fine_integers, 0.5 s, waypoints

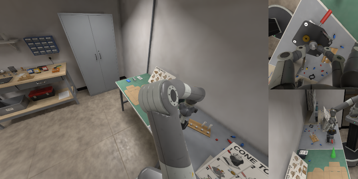R 542 -59 266, 5 -1 -100, 99 -16 5, 22, tips 0 -23 176, 30 124 158, 0 21 178, -30 125 157. Base. Camera 23 181 902, 75 22 -62, 28 -96 0
54174,-5900,26613,23632,20057,516,2163,0,-2344,17560,3034,12383,15785,0,2149,17801,-3034,12463,15673,0,0,0

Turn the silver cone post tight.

54217,-5872,25689,21120,22781,597,128,0,-1994,17460,3034,12320,15796,0,1406,17598,-3034,12203,15882,-8,-1,-2
